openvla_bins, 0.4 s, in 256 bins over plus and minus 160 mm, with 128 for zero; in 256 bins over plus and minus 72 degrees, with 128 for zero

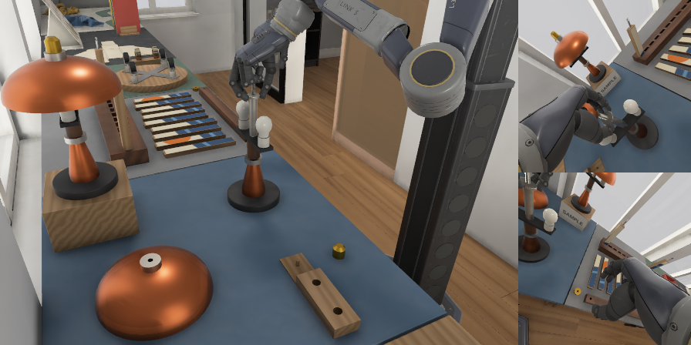R 27 -296 1125, -1 86 50, -97 12 -22, 55, tips 15 12 124, 24 81 125, 6 82 125, -10 40 66, -22 40 59. L -12 -170 877, -1 86 50, 99 -7 14, 22, tips 15 -28 124, 24 -65 125, 6 -65 125, -10 -40 63, -21 -39 56. Base. Camera 1348, 0 -86 -51

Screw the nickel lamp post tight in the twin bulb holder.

128 128 128 128 128 128 146 128 128 128 128 128 128 128 128 128 128 128 128 128 128 128 129 129 128 127 191 165 21 128 127 128 128 128 128 128 128 128 128 128 126 128 128 126 128 128 128
